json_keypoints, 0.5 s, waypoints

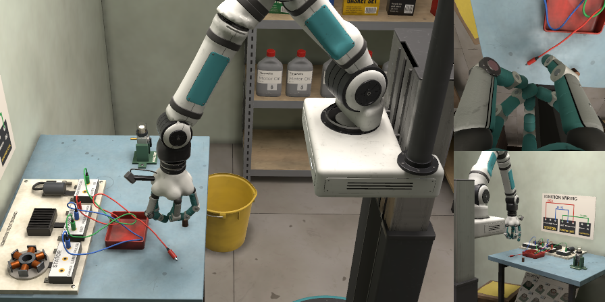R 502 162 127, 6 5 -100, -79 -61 -8, 18, tips 0 -17 132, 42 -14 157, 10 14 133, -10 14 133, 5 1 133. Base. Camera 377 1340 1145, -1 -82 -57, -100 0 1
{"arm": {"points": [494.3, 155.7, 246.3, 516.7, 173.2, 128.2, 486.7, 149.9, 125.2], "thumb": [0.0, -17.1, 132.4], "index": [42.3, -13.7, 156.5], "middle": [10.4, 14.1, 133.0], "ring": [-9.6, 13.5, 133.1], "little": [4.6, 1.4, 132.7]}, "base": [0.0, 0.0, 0.000]}

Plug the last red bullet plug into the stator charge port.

{"arm": {"points": [493.6, 155.0, 204.4, 516.6, 172.7, 86.4, 486.7, 149.4, 83.2], "thumb": [0.0, -16.8, 132.0], "index": [14.2, -4.2, 149.9], "middle": [9.5, 13.3, 132.6], "ring": [-9.6, 13.6, 133.0], "little": [20.0, 6.9, 112.7]}}
